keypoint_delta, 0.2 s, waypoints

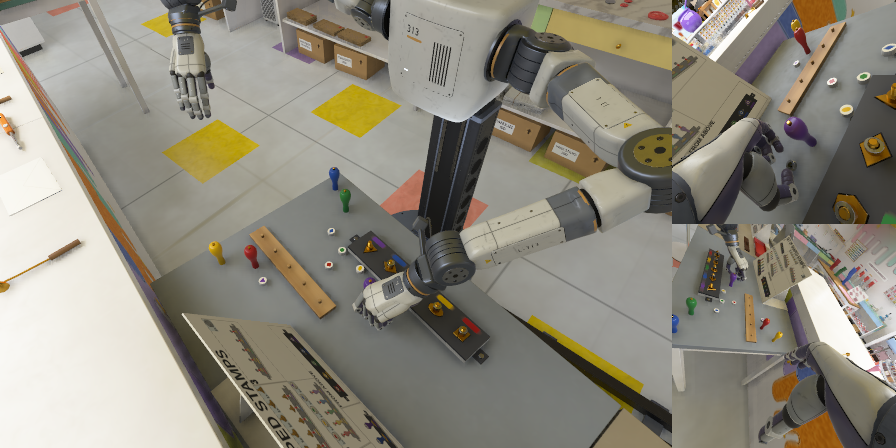R -327 525 826, 0 100 0, 7 0 -100, 96, tips 15 -12 123, 21 106 124, 4 106 125, -13 107 122, -28 104 102. L 55 758 382, 0 100 0, 99 0 14, 14, tips 17 -26 107, 17 -68 108, 6 -43 74, -10 -40 66, -22 -39 60. Base. Camera 1638, -4 77 63, 100 5 0

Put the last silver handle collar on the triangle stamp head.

R500500500r500500500 L502513500505501500496501498t500500500i500500500m500500500l500500500 B500500500
